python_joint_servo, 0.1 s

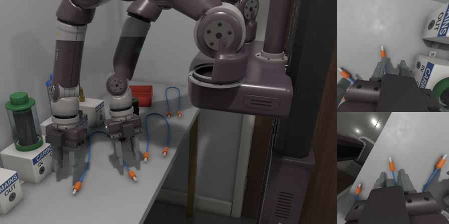R joints -51 56 31 69 28 26 -109, 304 182 858, -15 14 -98, 72 70 -1, 40. L joints 6 51 32 82 -43 17 125, 448 280 860, 1 21 -98, 100 0 0, 40. Torso joints 823. Base. Camera -32 875 1382, 26 -86 -44, -96 -30 0
right.servo_j([-0.885, 0.979, 0.535, 1.202, 0.494, 0.454, -1.906])
right.gripper.move(0.040)
left.servo_j([0.112, 0.885, 0.561, 1.438, -0.750, 0.305, 2.178])
left.gripper.move(0.040)
torso.move(0.823)
base.move(0.000, 0.000, 0.000)

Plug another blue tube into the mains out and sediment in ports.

right.servo_j([-0.890, 0.969, 0.545, 1.212, 0.504, 0.445, -1.912])
left.servo_j([0.112, 0.828, 0.573, 1.481, -0.708, 0.322, 2.231])
